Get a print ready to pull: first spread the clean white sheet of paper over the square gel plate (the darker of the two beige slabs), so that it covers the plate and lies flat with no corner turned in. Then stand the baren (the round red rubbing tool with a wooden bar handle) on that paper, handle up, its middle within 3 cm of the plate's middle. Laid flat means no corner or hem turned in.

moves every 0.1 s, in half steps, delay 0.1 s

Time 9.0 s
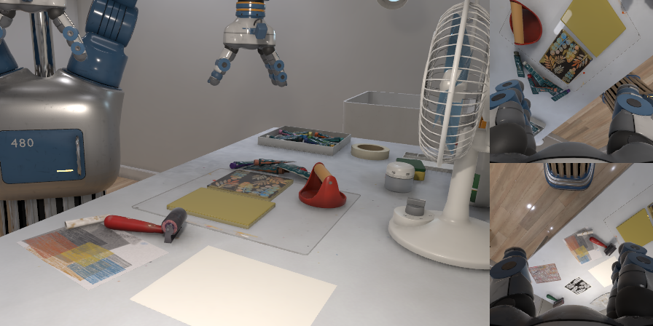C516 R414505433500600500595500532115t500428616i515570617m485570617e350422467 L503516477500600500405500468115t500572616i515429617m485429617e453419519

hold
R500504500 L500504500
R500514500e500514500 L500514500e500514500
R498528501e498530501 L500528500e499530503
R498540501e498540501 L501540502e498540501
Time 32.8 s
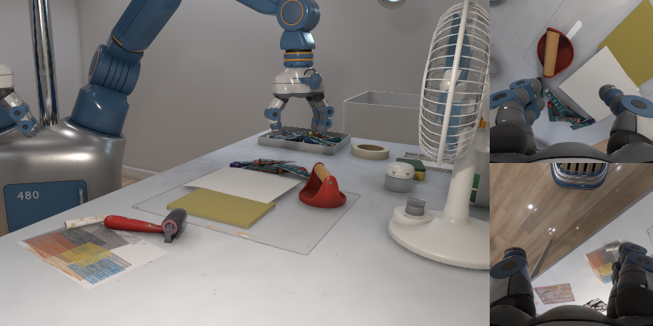C516 R393537426500600500595500532115t500428616i515570617m485570617e336451468 L533539468505600497404503472068t500545616i515455618m485454618e466469505

L551502477504528505500t500495500i500505500m500505500
L542500481504522505500i500504500m500505500
L529500487503516503500t500494499i500504499m500504499
L513500495t500498500i500502500m500503500
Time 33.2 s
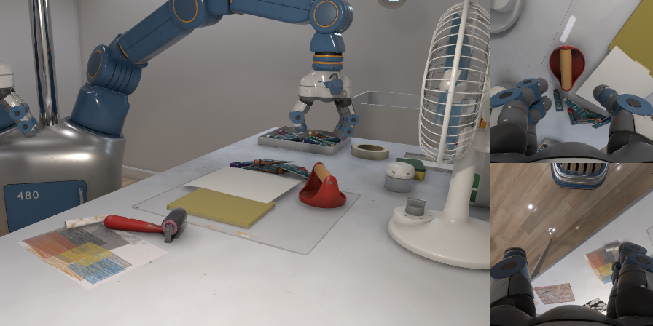C516 R393537426500600500595500532115t500428616i515570617m485570617e336451468 L543540464500600500401500489056t500540616i515461618m485461618e475483501

L504498499499502498500i500501500m500501500
L500498500t500501500
hold
hold
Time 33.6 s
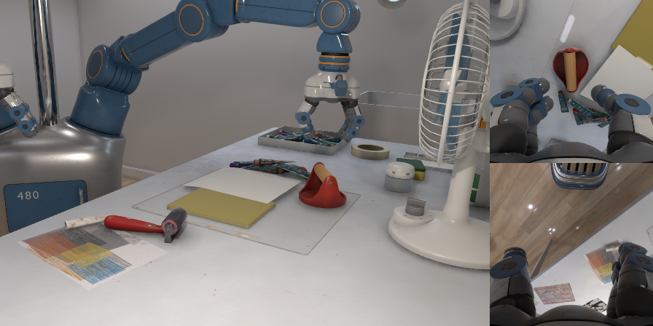C516 R393537426500600500595500532115t500428616i515570617m485570617e336451468 L544540463500600500400500493052t500538616i515463618m485463618e477487501

L502524499
L502550499500502500500
L504564501
L504562501
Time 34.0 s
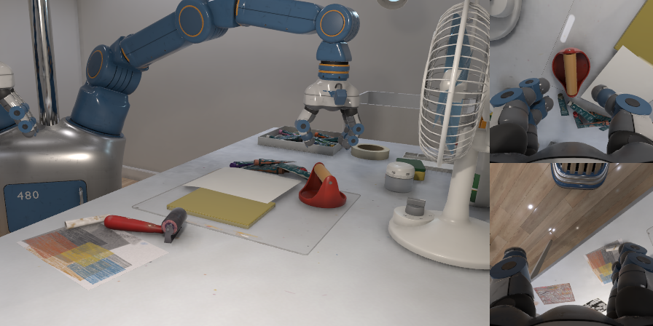C516 R393537426500600500595500532115t500428616i515570617m485570617e336451468 L545547463500600500400500494052t500538616i515463618m485463618e477489500

L500554500
L500544500
L500538500
L500532500
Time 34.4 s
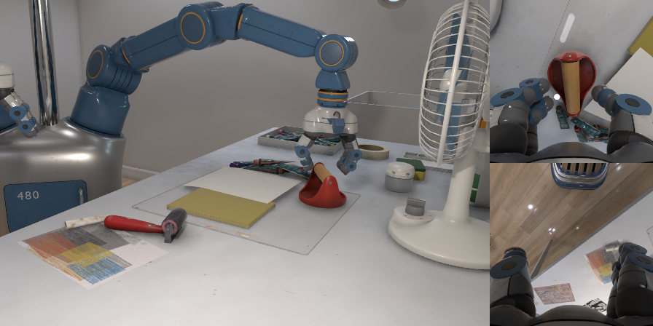C516 R393537426500600500595500532115t500428616i515570617m485570617e336451468 L545558463500600500400500494052t500538616i515463618m485463618e478491499

L500518500
L500504500
hold
hold
hold
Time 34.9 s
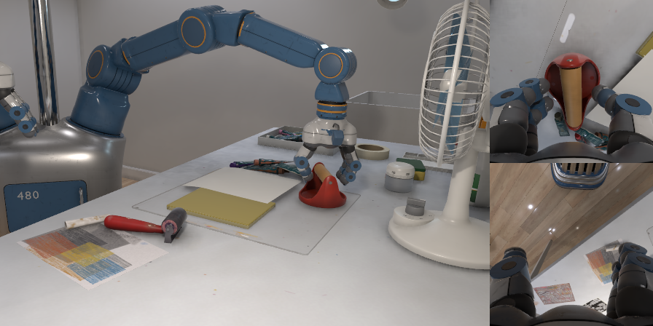C516 R393537426500600500595500532115t500428616i515570617m485570617e336451468 L545563463500600500400500494052t500538616i515463618m485463618e478493498

hold
Lt500495500i500506500m500506500
hold
Lt500495500
Lt500495500i500506500m500506500
Lt500495500i500506500m500506500
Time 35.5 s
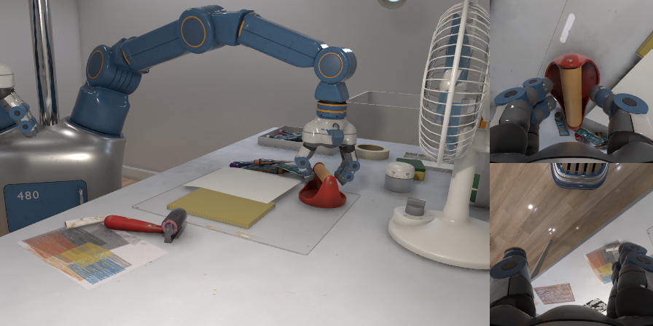C516 R393537426500600500595500532115t500428616i515570617m485570617e336451468 L545563463500600500400500494044t500534616i515468618m485468618e478493498

Lt500495500i500506500m500506500
Lt500495500i500506500m500506500
Lt500495500i500506500m500506500
Lt500495500i500506500m500506500
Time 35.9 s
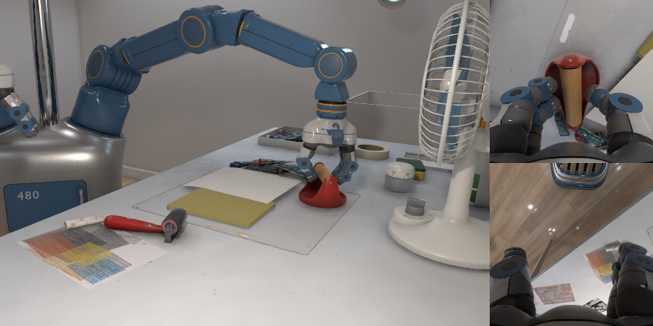C516 R393537426500600500595500532115t500428616i515570617m485570617e336451468 L545563463500600500400500494031t500528616i515475618m485475618e478493498

Lt500495500i500506500m500506500
Lt500495500i500506500m500506500
Lt500500499i500507499m500506499
Lt500498499i500503499m500503499
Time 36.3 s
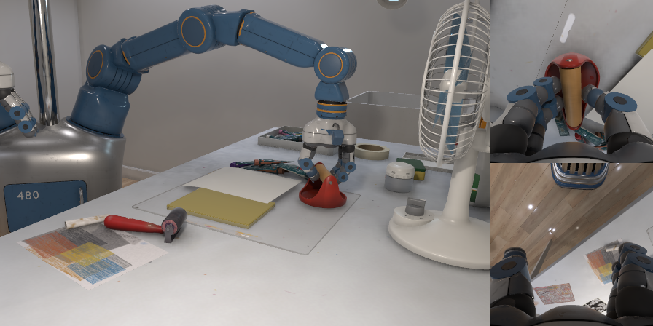C516 R393537426500600500595500532115t500428616i515570617m485570617e336451468 L545562463500600500400500494022t500524616i515479618m485480618e478493498

Lt500494497i500505497m500505497
Lt500489495i500506496m500506496
Lt500489495i500507496m500507496
L501488502
L501470502
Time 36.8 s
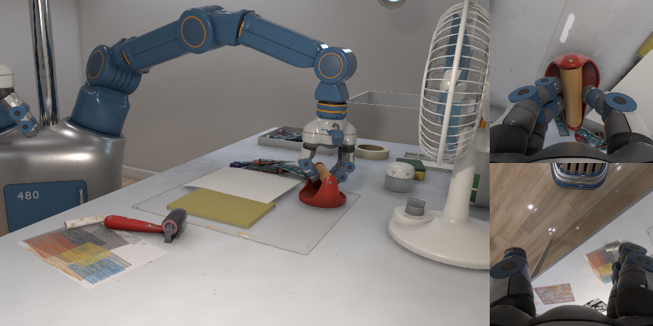C516 R393537426500600500595500532115t500428616i515570617m485570617e336451468 L545563463500600500400500494019t500523616i515481617m485481617e478493499

L498458501
L498460501
L500470500
hold
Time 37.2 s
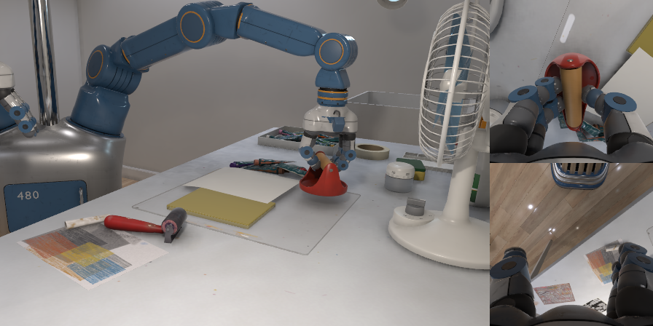C516 R393537426500600500595500532115t500428616i515570617m485570617e336451468 L545555463500600500400500494019t500523616i515481617m485481617e478490499

hold
hold
L479498512
L455496523
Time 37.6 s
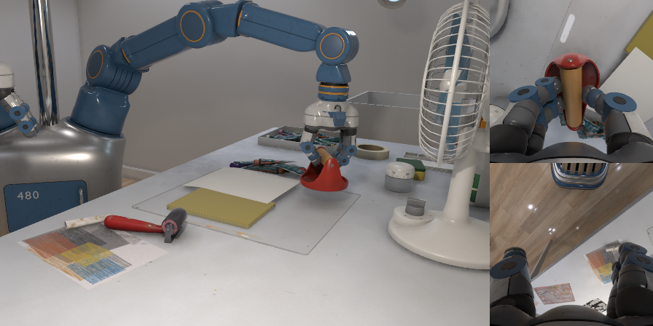C516 R393537426500600500595500532115t500428616i515570617m485570617e336451468 L545554463500600500400500494019t500523616i515481617m485481617e476487500

L436492529
L426494537
L423496539
L423496539501502502500
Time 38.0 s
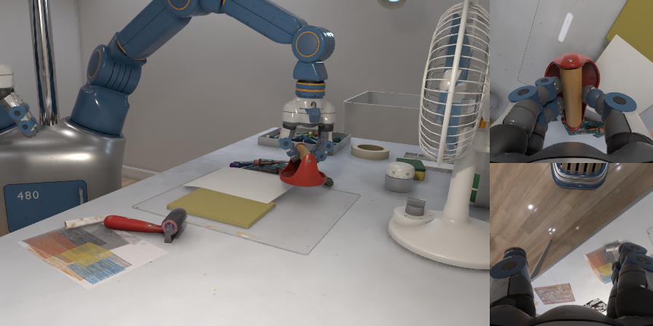C516 R393537426500600500595500532115t500428616i515570617m485570617e336451468 L530553470501600500400501494019t500523616i515481617m485481617e466468506

L423496539
L424498536
L433504533
L446512526
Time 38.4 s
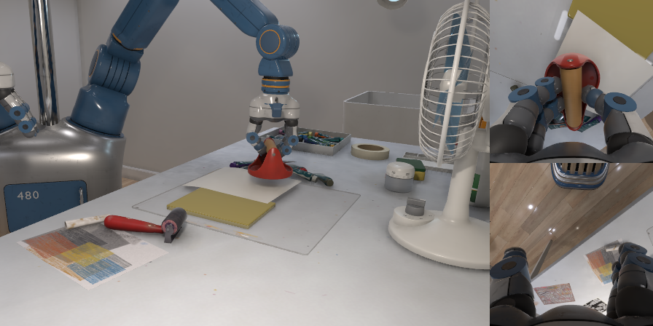C516 R393537426500600500595500532115t500428616i515570617m485570617e336451468 L514553478500600500400500495019t500523616i515481617m485481617e458456514

L468520516
L486524507
L495526504
L498522501
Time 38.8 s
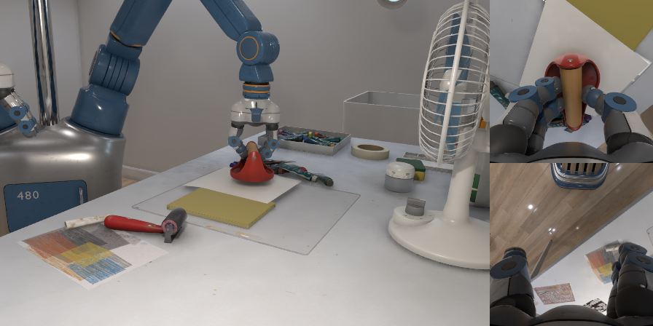C516 R393537426500600500595500532115t500428616i515570617m485570617e336451468 L507558481500600500400500495019t500523616i515481617m485481617e457456515

L498514501
hold
hold
hold
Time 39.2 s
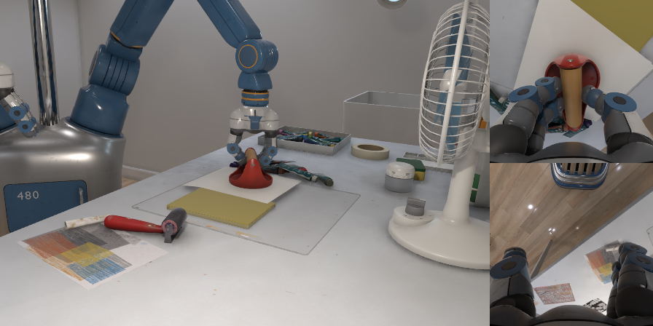C516 R393537426500600500595500532115t500428616i515570617m485570617e336451468 L507560481500600500400500495019t500523616i515481617m485481617e458456514

Lt500493497i500506498m500505498
Lt500498499i500502499m500502499
Lt500501500i500499500m500499500
Lt500501500m500499500
Lt500501500i500498500m500498500
Lt500502500i500497500m500497500
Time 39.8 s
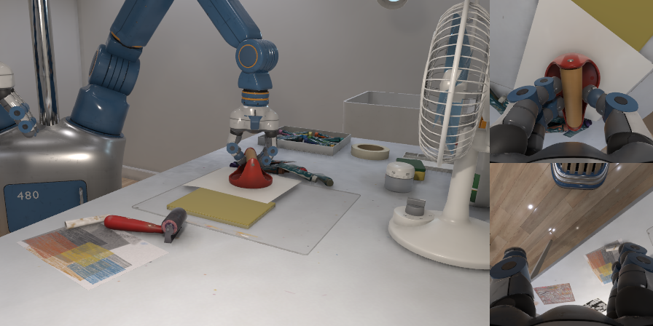C516 R393537426500600500595500532115t500428616i515570617m485570617e336451468 L507561481500600500400500495023t500525616i515480618m485480618e458456514

Lt500506500i500492500m500493500
Lt500512500i500488500m500488500
Lt500515500i500484500m500483500
Lt500513500i500485500m500485500
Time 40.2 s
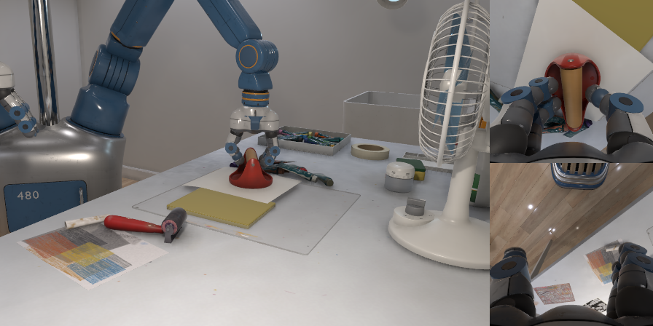C516 R393537426500600500595500532115t500428616i515570617m485570617e336451468 L507561481500600500400500495042t500535616i515470618m485470618e458456514

Lt500507500
hold
hold
Lt500501500
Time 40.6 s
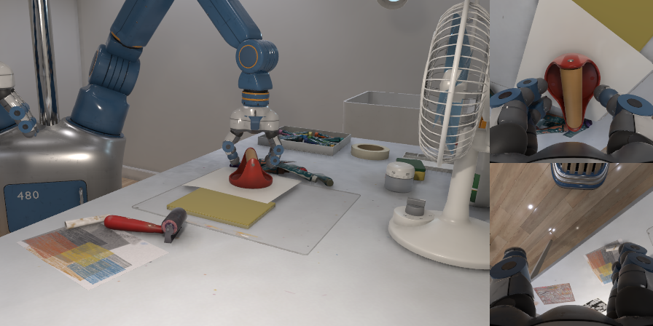C516 R393537426500600500595500532115t500428616i515570617m485570617e336451468 L507561481500600500400500495059t500541616i515460618m485460618e458456514

L500496500
L500478500
L501456502
L497442503
L491436505
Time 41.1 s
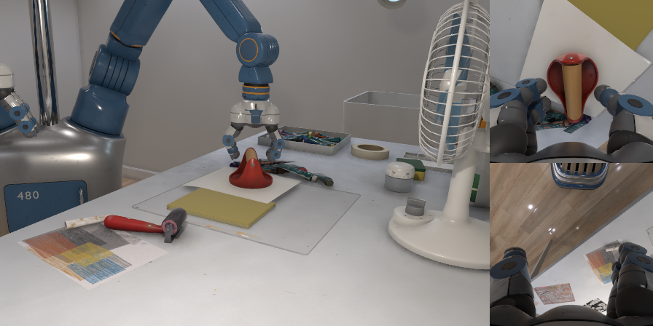C516 R393537426500600500595500532115t500428616i515570617m485570617e336451468 L507554482500600500400500495060t500542616i515459618m485460617e455453518

L484432510
L479430514
L474430516
L473434518
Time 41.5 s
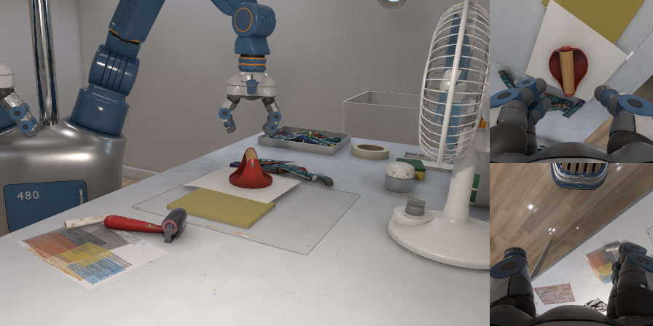C516 R393537426500600500595500532115t500428616i515570617m485570617e336451468 L503539484500600500400500495060t500542616i515459618m485460617e450447529

L478446516
L485462512
L491480505
hold
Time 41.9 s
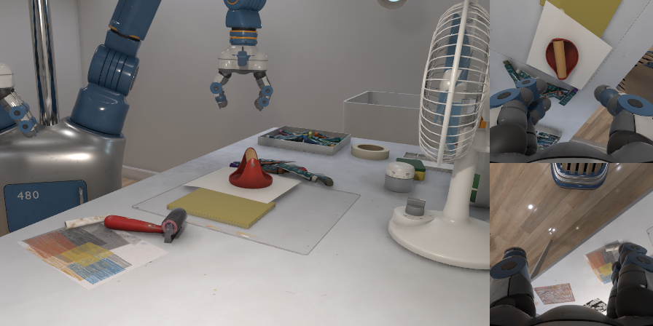C516 R393537426500600500595500532115t500428616i515570617m485570617e336451468 L499529487500600500400500495060t500542616i515459618m485460617e448445536

hold
hold
hold
hold
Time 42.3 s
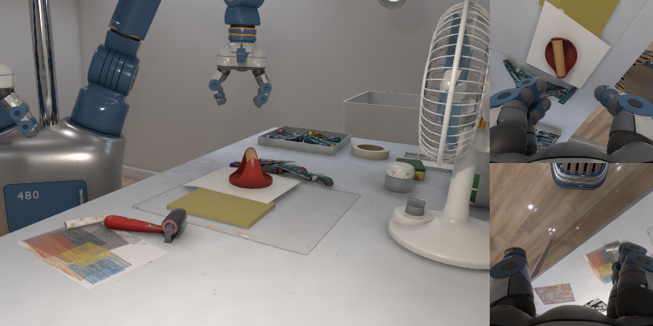C516 R393537426500600500595500532115t500428616i515570617m485570617e336451468 L499528487500600500400500495060t500542616i515459618m485460617e447445537

hold
hold
hold
hold
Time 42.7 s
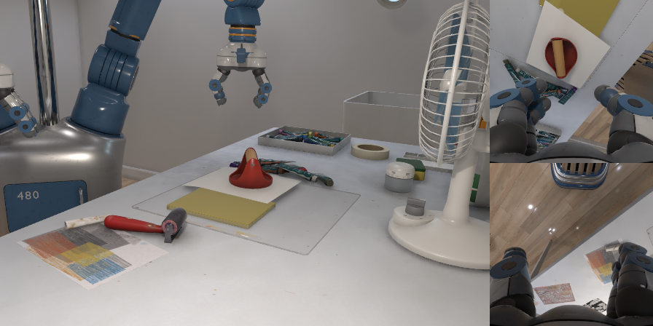C516 R393537426500600500595500532115t500428616i515570617m485570617e336451468 L499528487500600500400500495060t500542616i515459618m485460617e447445537

done
